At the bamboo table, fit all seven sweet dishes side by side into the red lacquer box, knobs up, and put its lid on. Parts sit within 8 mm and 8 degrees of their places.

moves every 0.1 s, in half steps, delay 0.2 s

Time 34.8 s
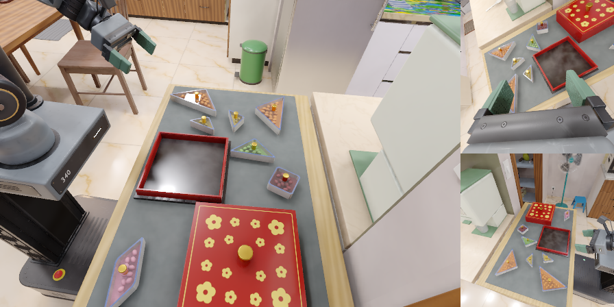C549 R445583405578554467458506410094e365509364

hold
R509506510501496503500
R520518524501490507500
R537532540503482512500
R550544555504474517500
R557550564503470519500
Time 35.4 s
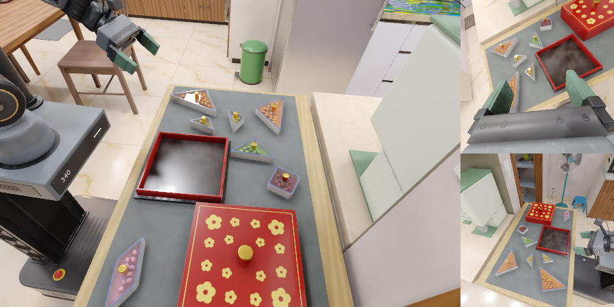C549 R448585408577557471462505408094e366509366

R557554569502468520460
R557556569502468520460
R556556566502470520460
R556560566500470520460
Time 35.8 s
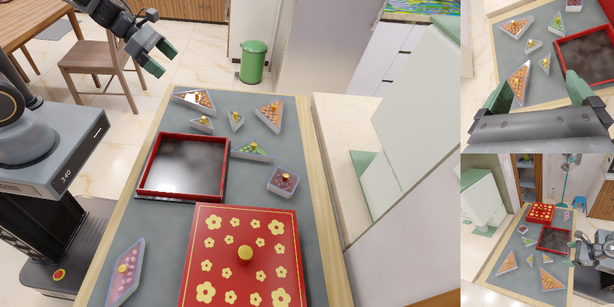C549 R460596422573568489482503402094e376511377

R555564565500470520460
R552570562498470519460
R547574558497472516467
R535570544497480512500
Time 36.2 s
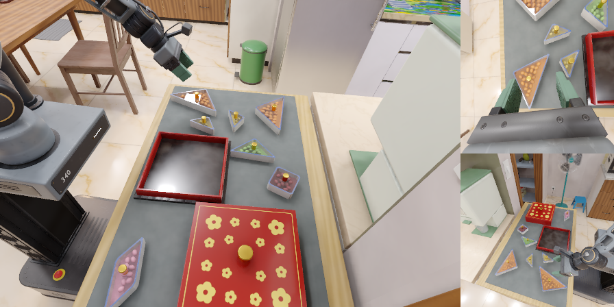C549 R472610436562578503503501400058e390516388

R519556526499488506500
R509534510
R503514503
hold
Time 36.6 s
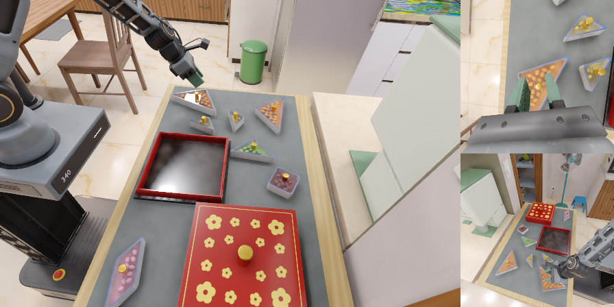C549 R478624444556583509516500401030e402525397

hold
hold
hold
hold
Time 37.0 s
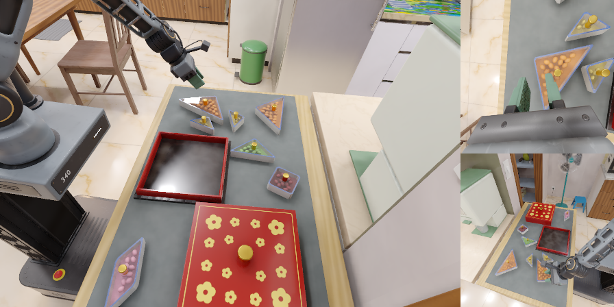C549 R478624444556582509516500401030e403526398

R507494490500502500500
R515492476499506502500
R527496457499510502500
R534504447500512500500
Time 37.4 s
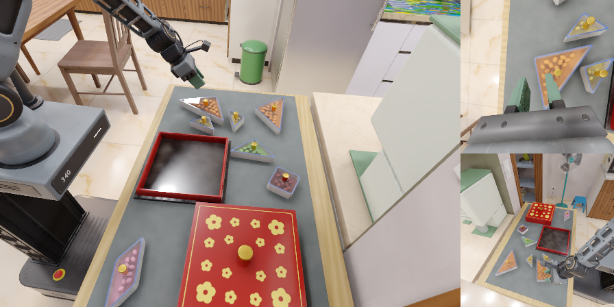C549 R479624443556582509515500401030e403526397

R528512456500512500500
R516516472500508500500
R507512488
hold
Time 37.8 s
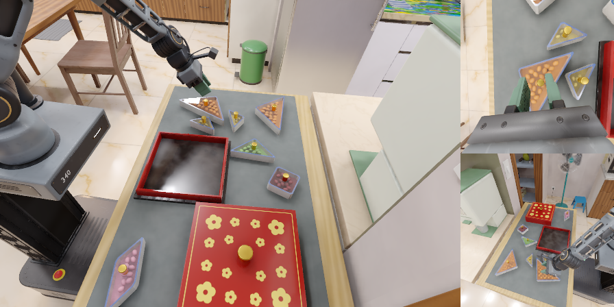C549 R485625433556583504507500400030e406526394

hold
hold
R507504503
R513508506
R509514504
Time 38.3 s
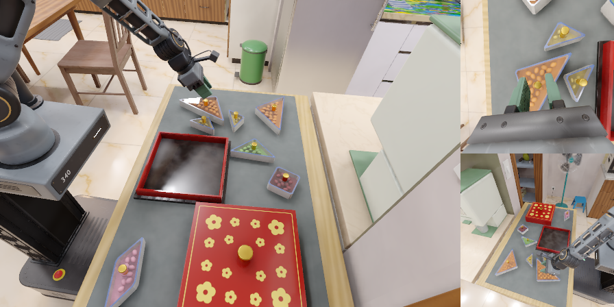C549 R486626432556583503506500400030e407527394

R503520503
R499530502
R500540500500500500470
R500534500
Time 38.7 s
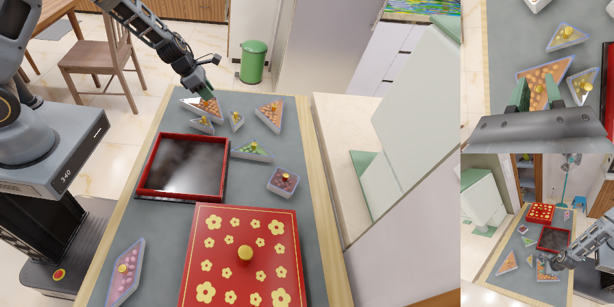C549 R488630433556583503506500400030e409529396

R500520500
R500508500
hold
hold
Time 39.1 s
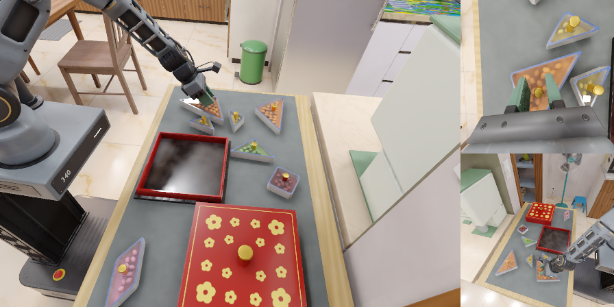C549 R488636433556583503506500400025e412532398

hold
hold
hold
R500474500
R499448497500502500500
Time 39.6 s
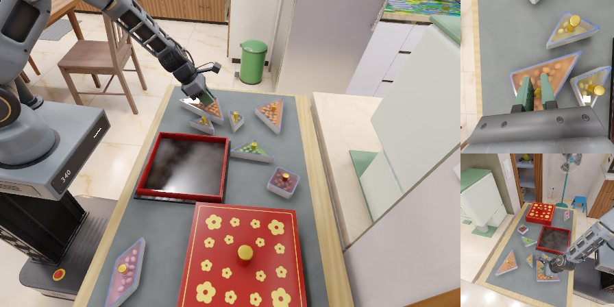C549 R488636433556583503506500400016e412533398

R496422489500504500500
R490416478500510500500
R481440453500522500500
R471476426500532500500
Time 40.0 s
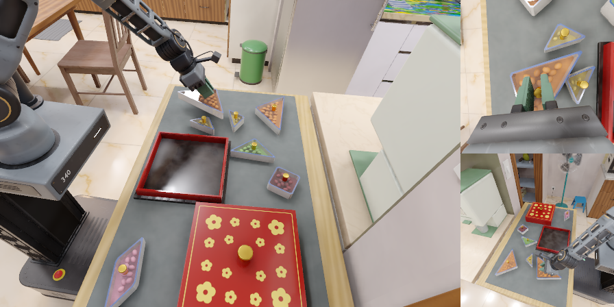C549 R487624432556583502504500400016e408528395

R467496416500538500500
R466498413500538500500
R465498415500538500500
R465500415500538500500
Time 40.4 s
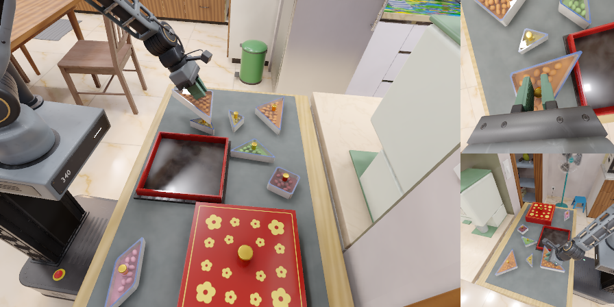C549 R481619417555583489480500402016e401521389

R463500414500540500500
R463498414500540500500
R463498414500538500500
R463500414497538501500
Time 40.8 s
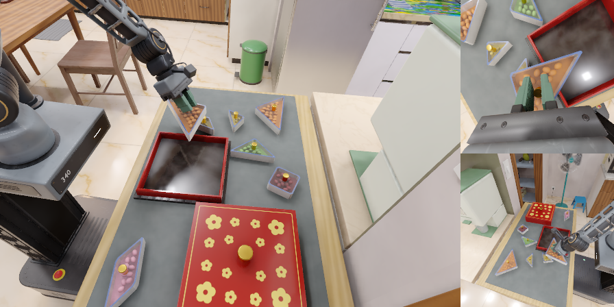C549 R473619398550583475454501411016e397517383

R463500414497538501500
R463500414500540500500
R462502416500540500500
R464508421500538500500
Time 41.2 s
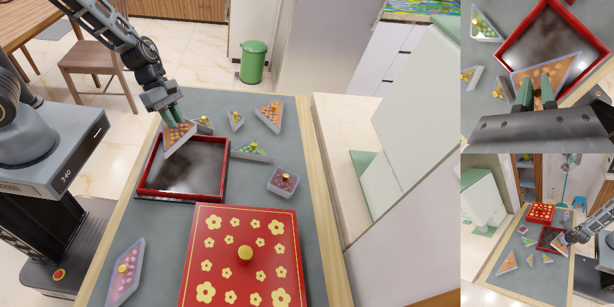C549 R466619380540583462431500428016e393515378

R473520442500528500500
R483528464500516500500
R493520486
hold
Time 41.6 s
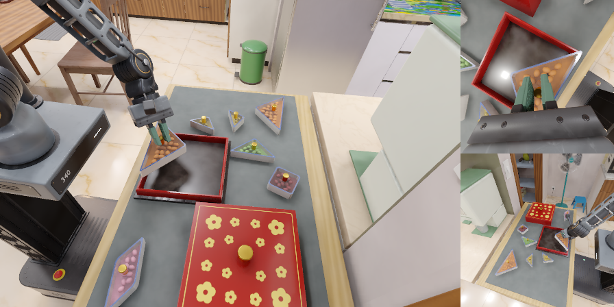C549 R459622366530583454416500446016e393514374

R500498500
hold
hold
R500504500498500499500
R501510498
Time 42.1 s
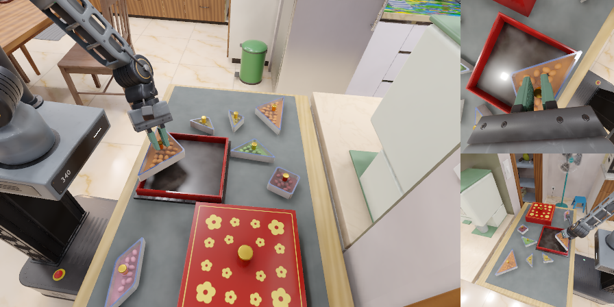C549 R459624365530583453415500447016e395515374

R501516498
R500522500
R497528501
R497532501
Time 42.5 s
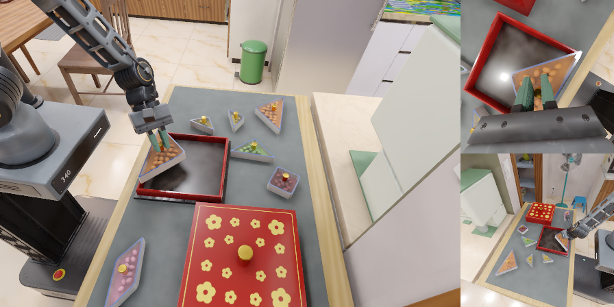C549 R459626364530583452415500447016e397516374

R497526501
R497516501
R497506501
hold
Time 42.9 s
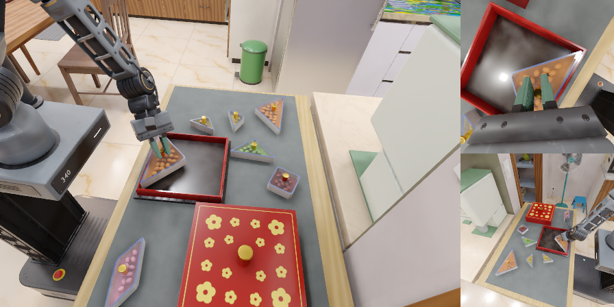C549 R459633364530583452415500447016e402518376

hold
R500500500500502500510
hold
hold
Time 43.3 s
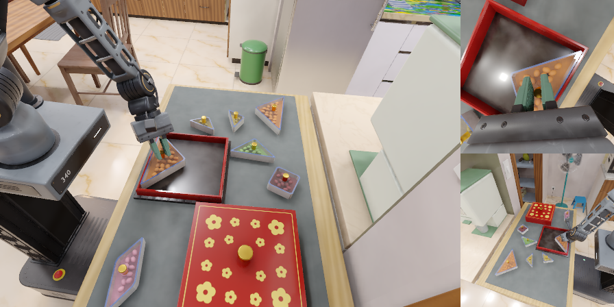C549 R458634364530583452415500447016e403519376

hold
hold
hold
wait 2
R503478503500498500500
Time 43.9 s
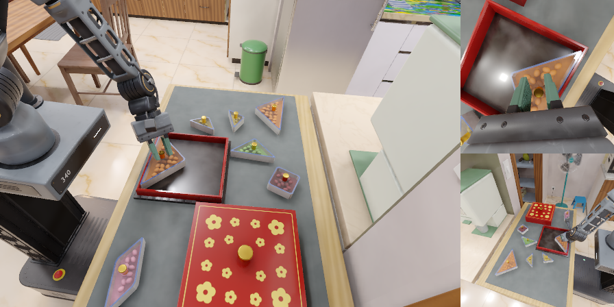C549 R458634364530583452415500448026e403519376

R515456511500494500500
R544452530498486499500
R572464549496478498500
R589476561494474498500
